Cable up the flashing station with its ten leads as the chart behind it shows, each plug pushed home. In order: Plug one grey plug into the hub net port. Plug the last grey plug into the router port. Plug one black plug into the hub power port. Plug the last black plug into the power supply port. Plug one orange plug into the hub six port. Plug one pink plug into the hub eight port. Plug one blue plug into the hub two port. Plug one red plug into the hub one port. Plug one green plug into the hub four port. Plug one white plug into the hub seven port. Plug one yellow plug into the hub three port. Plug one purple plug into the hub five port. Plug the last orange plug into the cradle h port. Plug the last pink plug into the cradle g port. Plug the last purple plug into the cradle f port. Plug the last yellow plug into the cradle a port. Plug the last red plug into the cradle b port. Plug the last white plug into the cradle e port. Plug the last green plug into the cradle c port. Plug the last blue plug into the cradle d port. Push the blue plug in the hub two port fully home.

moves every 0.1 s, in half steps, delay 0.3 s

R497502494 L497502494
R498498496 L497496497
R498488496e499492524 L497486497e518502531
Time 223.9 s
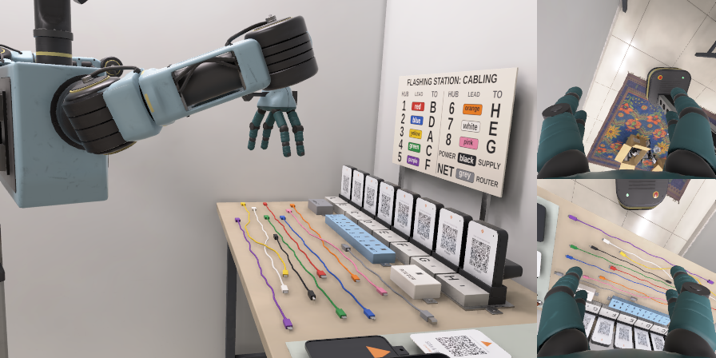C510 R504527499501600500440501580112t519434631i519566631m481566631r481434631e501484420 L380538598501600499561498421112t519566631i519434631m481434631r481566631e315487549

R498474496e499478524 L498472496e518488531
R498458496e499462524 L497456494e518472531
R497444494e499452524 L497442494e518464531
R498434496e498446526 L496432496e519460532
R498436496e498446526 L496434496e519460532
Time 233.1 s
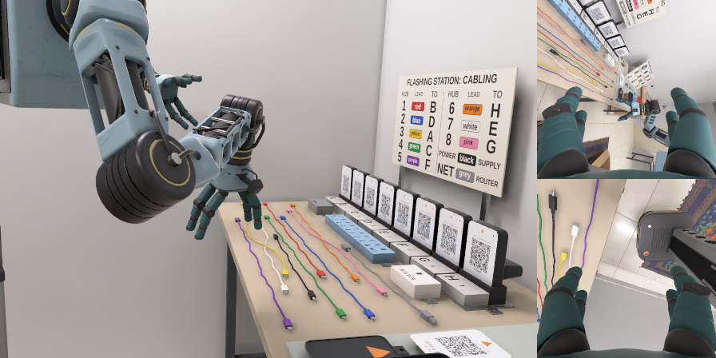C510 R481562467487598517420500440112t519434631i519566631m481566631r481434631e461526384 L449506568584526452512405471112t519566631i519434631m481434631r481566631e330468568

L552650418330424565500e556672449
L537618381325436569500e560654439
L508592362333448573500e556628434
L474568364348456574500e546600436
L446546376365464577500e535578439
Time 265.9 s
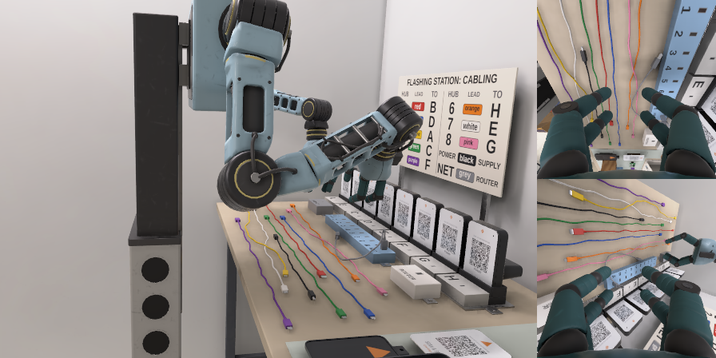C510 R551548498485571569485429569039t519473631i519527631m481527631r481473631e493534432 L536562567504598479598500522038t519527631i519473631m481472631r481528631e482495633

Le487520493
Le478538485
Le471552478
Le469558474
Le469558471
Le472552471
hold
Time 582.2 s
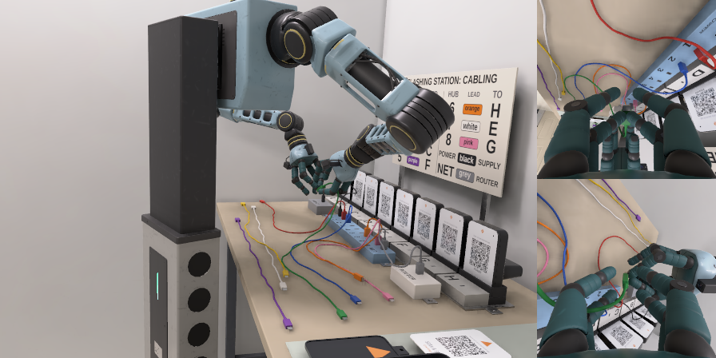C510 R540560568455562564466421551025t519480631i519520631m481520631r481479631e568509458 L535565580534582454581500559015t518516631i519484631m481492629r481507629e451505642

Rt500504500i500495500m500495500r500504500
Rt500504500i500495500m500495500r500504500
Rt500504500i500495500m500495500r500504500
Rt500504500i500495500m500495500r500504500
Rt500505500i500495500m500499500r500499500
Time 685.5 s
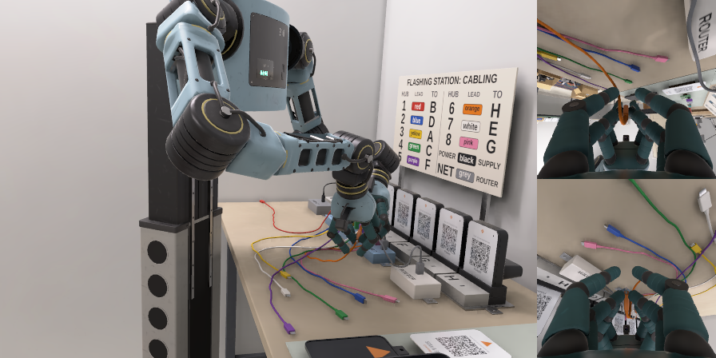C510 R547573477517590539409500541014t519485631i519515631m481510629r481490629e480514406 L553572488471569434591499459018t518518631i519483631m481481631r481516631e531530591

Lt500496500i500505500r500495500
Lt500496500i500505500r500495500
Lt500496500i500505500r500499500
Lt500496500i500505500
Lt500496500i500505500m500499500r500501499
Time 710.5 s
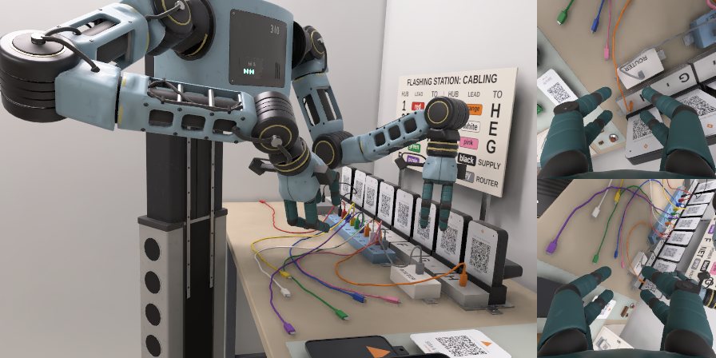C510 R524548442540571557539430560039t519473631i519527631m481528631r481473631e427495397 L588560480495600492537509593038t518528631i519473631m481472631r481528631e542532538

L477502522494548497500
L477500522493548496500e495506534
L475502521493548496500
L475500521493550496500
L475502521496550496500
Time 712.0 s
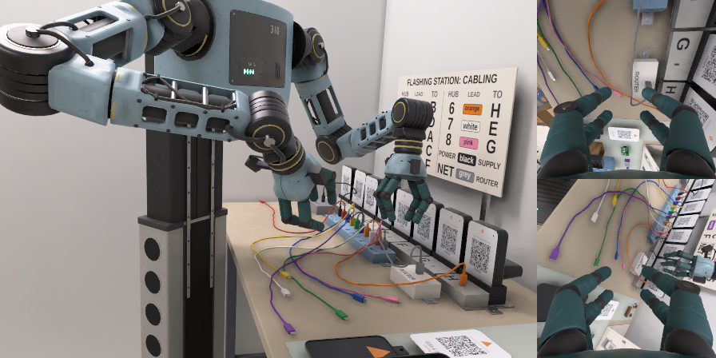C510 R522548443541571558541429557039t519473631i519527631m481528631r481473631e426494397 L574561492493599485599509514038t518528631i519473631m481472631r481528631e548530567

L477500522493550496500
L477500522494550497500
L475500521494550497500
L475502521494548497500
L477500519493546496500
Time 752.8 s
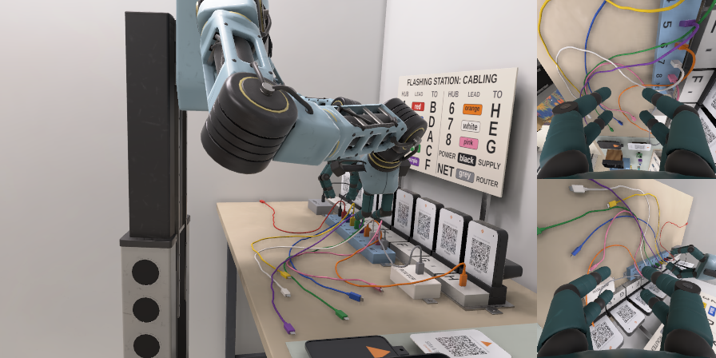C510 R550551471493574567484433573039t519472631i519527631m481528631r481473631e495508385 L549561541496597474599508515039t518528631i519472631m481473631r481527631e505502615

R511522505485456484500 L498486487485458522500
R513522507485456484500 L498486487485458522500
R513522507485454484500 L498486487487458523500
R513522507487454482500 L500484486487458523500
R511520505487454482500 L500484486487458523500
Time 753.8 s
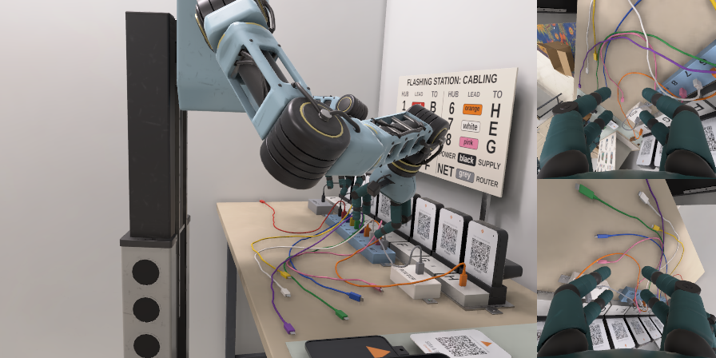C510 R555560473477588541428456554039t519472631i519527631m481528631r481473631e513514397 L549555535488587451567543561039t518528631i519472631m481473631r481527631e502502616

R511522505487456482500 L497486486485456525500
R511522505487456482500 L497484486485458522500
R510522507487454482500 L497484486485458522500
R511522505487454482500 L497484486485458522500e480494506
R510522507487454482500 L497486486487460523500e480496506
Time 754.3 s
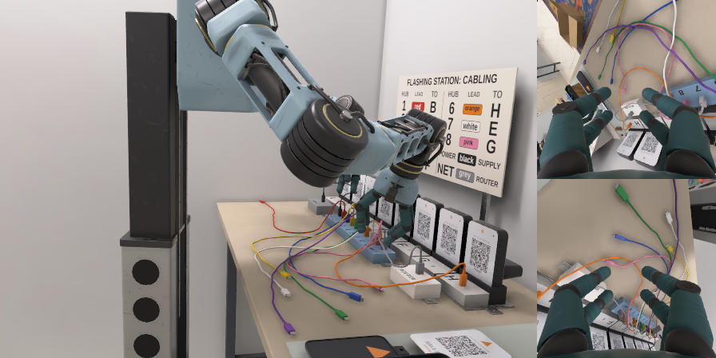C510 R558565474477594525410470531039t519472631i519527631m481528631r481473631e520514403 L549552532491580440538558572039t518528631i519472631m481473631r481527631e499501618

R510522504487456482500 L497488489488466519500
R509522505487454482500 L497490492492474514500
R510522504487454482500 L497494494495484509500
R509524505487454482500
R510522504487454482500
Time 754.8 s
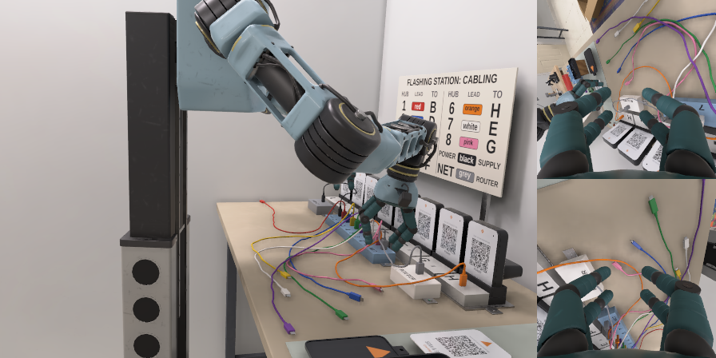C510 R561570475483598510402482503039t519472631i519527631m481528631r481473631e525514408 L549549529497573431508569572039t518528631i519472631m481473631r481527631e495499620

R510524504487456482500
R510522504487456482500
R509522505487456482500
R507524504487456482500
R506524505488458483500
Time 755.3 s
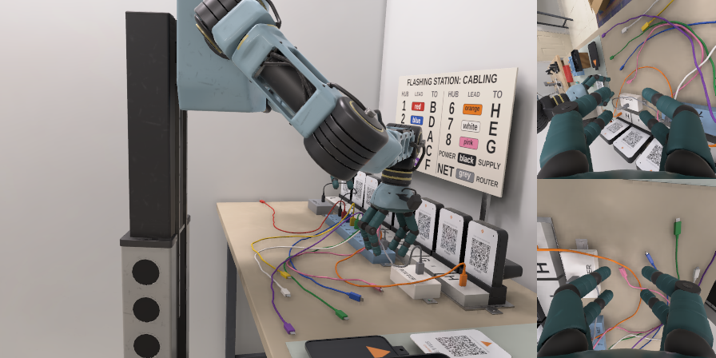C510 R563575476494600496404493473039t519472631i519527631m481528631r481473631e528513412 L549548529500571429500571571039t518528631i519472631m481473631r481527631e494498620

R503528506490466488500
R499532510494476492500
R495534509
R492530509
R493520504
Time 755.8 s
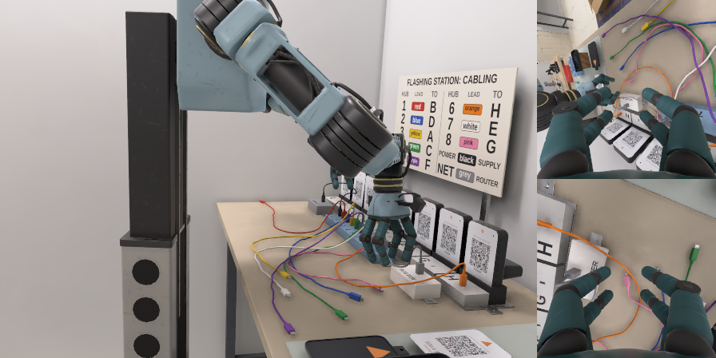C510 R566580477507599487416499446039t519472631i519527631m481528631r481473631e530513415 L549548529499571429500571571039t518528631i519472631m481473631r481527631e494498620

R494512503
hold
hold
hold
hold
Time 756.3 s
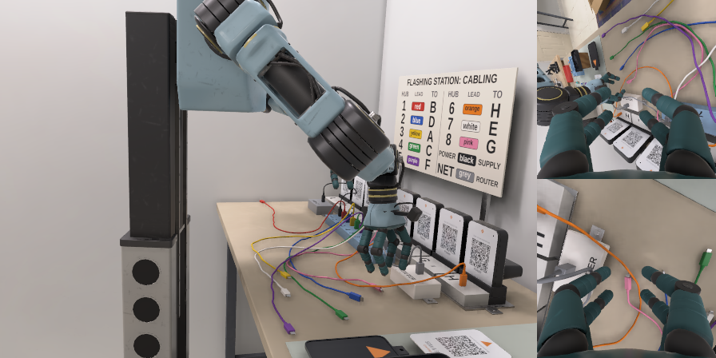C510 R565585479510599486419500442039t519472631i519527631m481528631r481473631e530515417 L549548529499571429500571571039t518528631i519472631m481473631r481527631e494498620

hold
L497498497
L498498496
L497498494
L498498496
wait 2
R500504497499500499500t500506500i500495500m500494500r500505500
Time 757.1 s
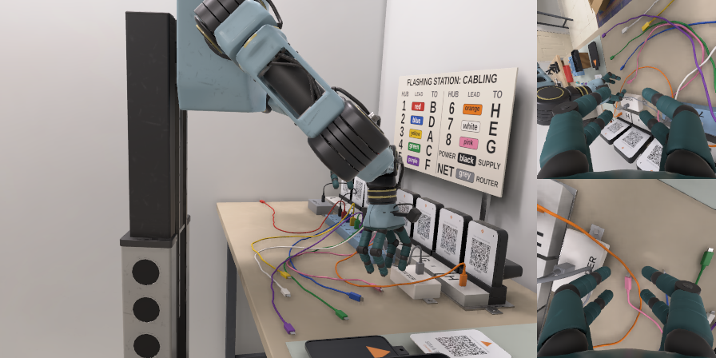C510 R565586479510599487419500442039t519472631i519527631m481528631r481473631e530515417 L549548529499571429500571571039t518528631i519472631m481473631r481527631e494499620

R500512494t500512500i500489500m500488500r500511500
R501522490t500512500i500489500m500488500
R501528487t500502500i500496500m500495499r500503500
R502532486t500511496i500482494m500482493r500517494
R501532487t500502499i500497499m500497499r500502499
R500528492t500512496i500484494m500484494r500516494
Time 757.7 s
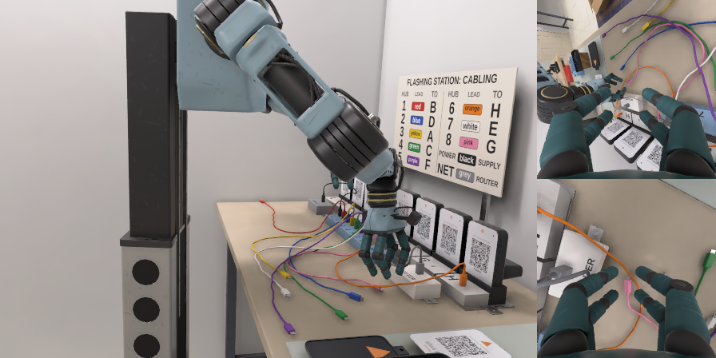C510 R565588478510598486419500442019t519483631i519518631m481517631r481482631e529515418 L549548529499571429500571571039t518528631i519472631m481473631r481527631e494499620

R498524496t500498502i500504503m500505503r500497503
R499518499t500504499i500492498m500493498r500507498
R499514499t500495503i500507504m500508504r500494504
R499508499
Rt500495502
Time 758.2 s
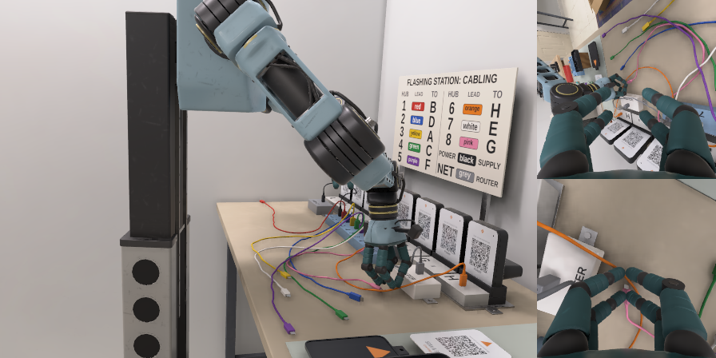C510 R566594476510598486419500442002t519490629i519508628m481508628r481491628e528516418 L549548528499571429500571571039t518528631i519472631m481473631r481527631e494499620

Ri500504501r500497501
hold
hold
hold
hold
hold
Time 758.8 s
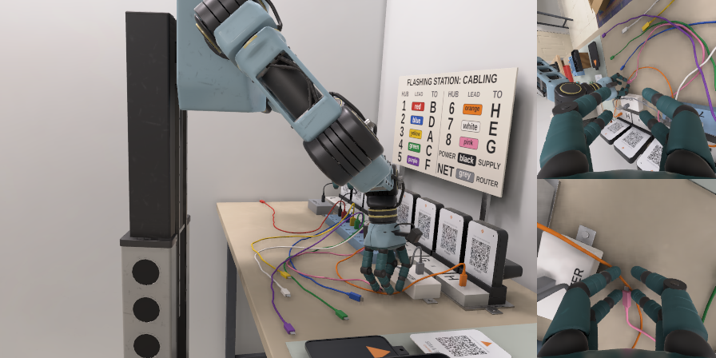C510 R566595476510598486419500442013t519485631i519514631m481514631r481486631e528517419 L549548528499571429500571571039t518528631i519472631m481473631r481527631e494499620

R500500497
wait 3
Rm500492499r500508499
Rm500484493r500516493
hold
Rm500488494r500512494
Rm500485492r500515492
Rr500514492
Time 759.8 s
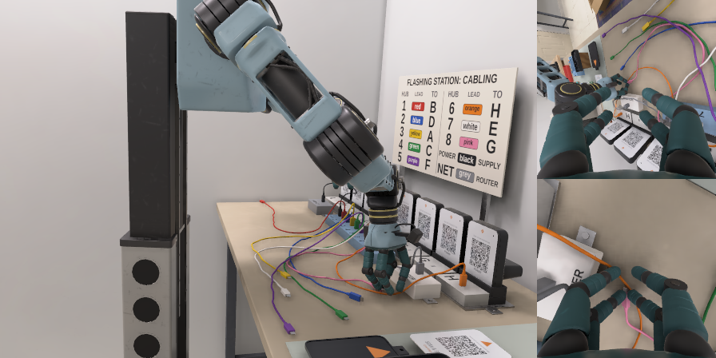C510 R566595476510598486419500442013t519485631i519514631m481506629r481494629e528517419 L549548528499571429500571571039t518528631i519472631m481473631r481527631e494499620

hold
R497500497
Rr500513492
hold
hold
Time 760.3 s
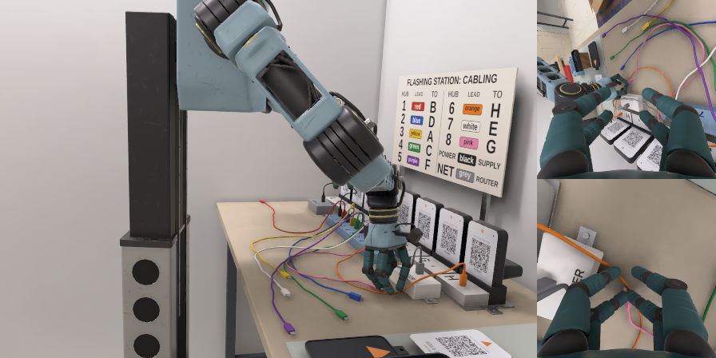C510 R566595476510598486419500442013t519485631i519514631m481506629r481496627e528517418 L549548529499571429500571571039t518528631i519472631m481473631r481527631e494499620

hold
R499500501
R502500507
R505498515
R506498522
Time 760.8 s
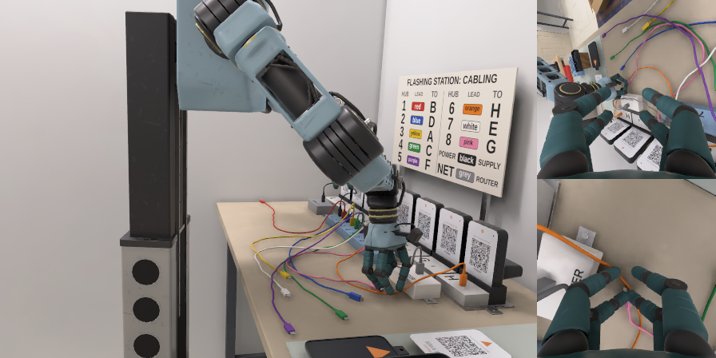C510 R566595476510598486419500442013t519485631i519514631m481506629r481497627e528517418 L549548528499571429500571571039t518528631i519472631m481473631r481527631e494499620

R510498531
R510500536
R508500532
R506500525
R503500517t500499501
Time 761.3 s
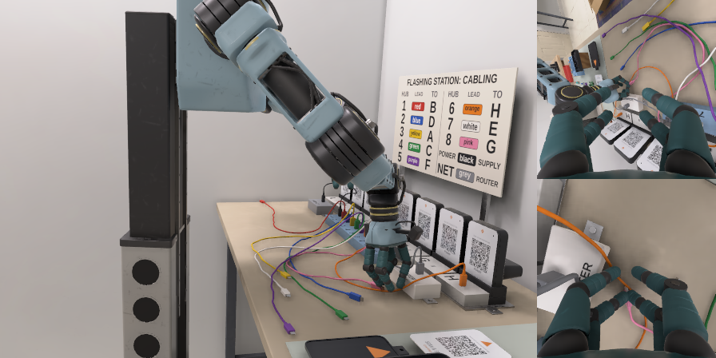C510 R567595480510598486419500442013t519485631i519514631m481507629r481496627e529517421 L549548528499571429500571571039t518528631i519472631m481473631r481527631e494499620

Rt500498501
hold
hold
hold
hold
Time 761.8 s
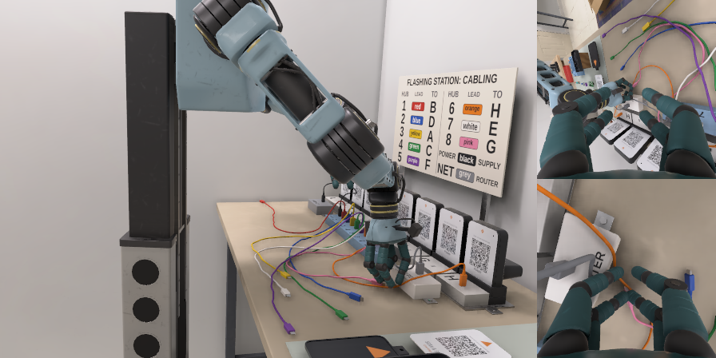C510 R568595484511598486419500442009t519489630i519514631m481507629r481496627e531517426 L549548528500571429500571571039t518528631i519472631m481473631r481527631e494499620

R500502500t500484501i500510500m500518502r500479504
Rt500478501i500513500m500521502r500476504
Rt500475501
R504502501500498500500t500475502
Rt500475502
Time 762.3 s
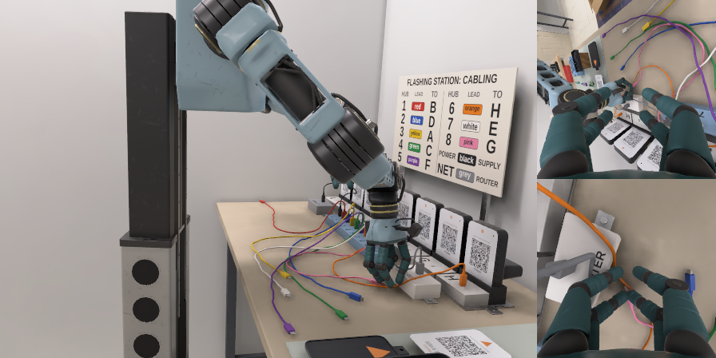C510 R568595484511598486419500442014t519488629i519518631m481511630r481491628e531517426 L549548528500571429500571571039t518528631i519472631m481473631r481527631e494499620

Rt500475502
Rt500474502
Rt500473502 L504502501500500500500
Rt500472501
Rt500471501
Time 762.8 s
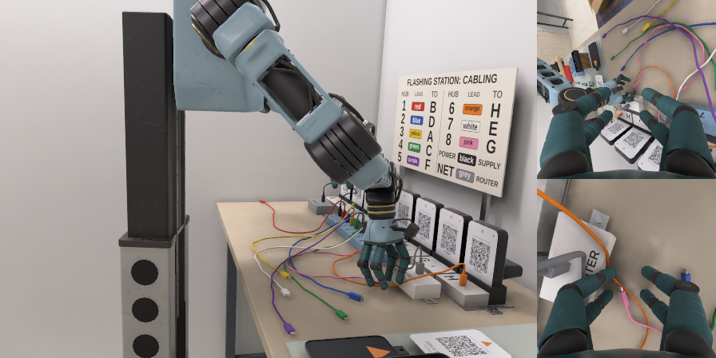C510 R567595483511598486418501442031t519480629i519527631m481527631r481473631e530518426 L548547528500571429500571571039t518528631i519472631m481473631r481527631e494499620

R514500508t500470501
R516496507t500470501
R517492508t500469501
R517484508t500469501
R515474511497498494500t500469501
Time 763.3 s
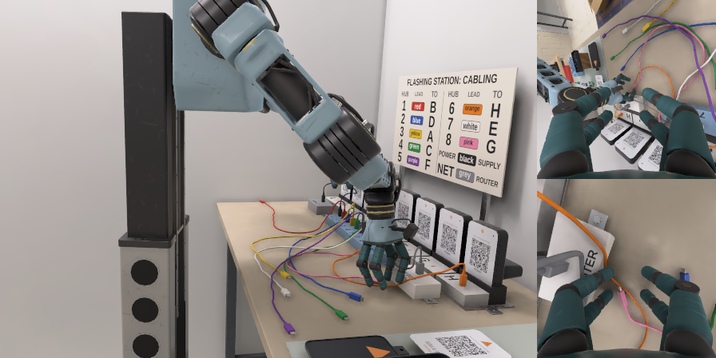C510 R566595483511598486418501442034t519477629i519527631m481527631r481473631e530518426 L548547528500571430500570571039t518528631i519472631m481473631r481527631e494499620

R512462514493498488500t500469500
R506454517489498479500
R503446520488498472500t501471499
R493462516486500476500t501491500
R488480510491500483500t500519501
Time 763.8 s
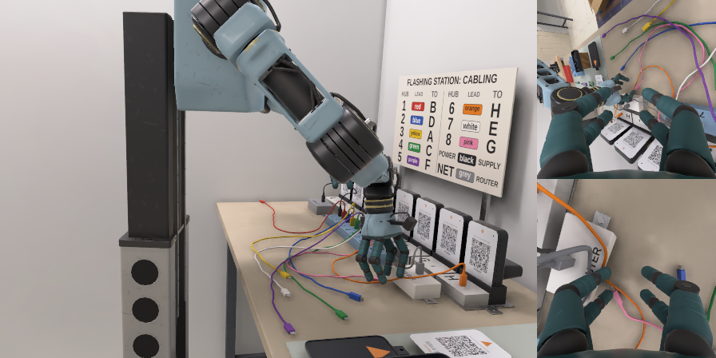C510 R566591484513598483419501442040t517472631i519527631m481527631r481473631e531517425 L548548528500571429500571571039t518528631i519472631m481473631r481527631e494499620

R487494505t500524501
R492502500498500496500t500519500
Rt500509499
R499502499499500499500
hold
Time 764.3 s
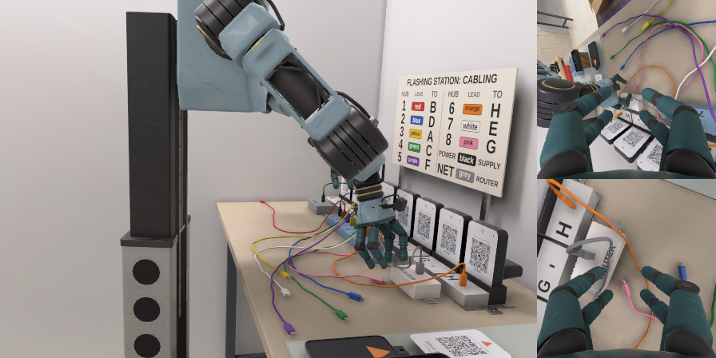C510 R566585487526594477419508441045t518466632i519527631m481527631r481473631e532517428 L549548529500571429500571571039t518528631i519472631m481473631r481527631e494499620

Rt500501500
hold
hold
hold
R499500501499494499500t500512500i500488500m500488500r500511500
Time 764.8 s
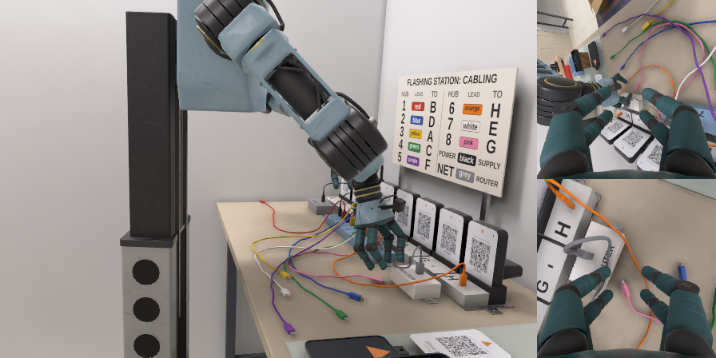C510 R566585487527593477419508441039t518472631i519527631m481527631r481473631e532517428 L549548529500571429500571571039t518528631i519472631m481473631r481527631e494499620

R499500504494488497500
R496502510489480495500t500508500i500492500m500492500r500508501
R496502513484472493500t500508497i500487496m500487496r500512497
R493502516481466494500t500502500i500498500m500497500r500503500
R496502516480464492500t500506498i500490497m500490497r500509497
